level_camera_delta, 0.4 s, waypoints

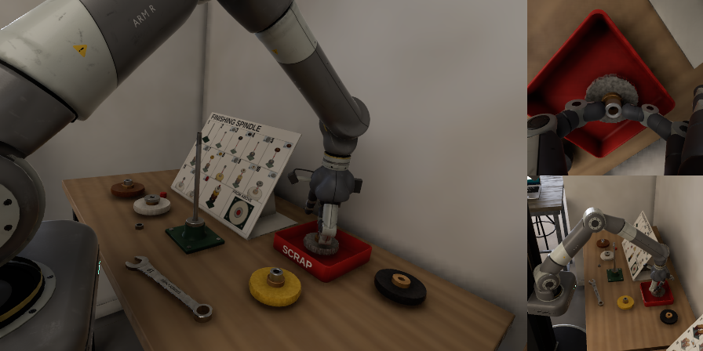R 179 330 671, 1 100 7, 10 -7 99, 20, tips 0 -25 157, 30 115 165, 0 18 159, -30 114 166. Camera 374, 3 28 96, 99 -11 0

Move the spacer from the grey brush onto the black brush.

R508467493500501500485t500503499i500492505m500495498r500490506
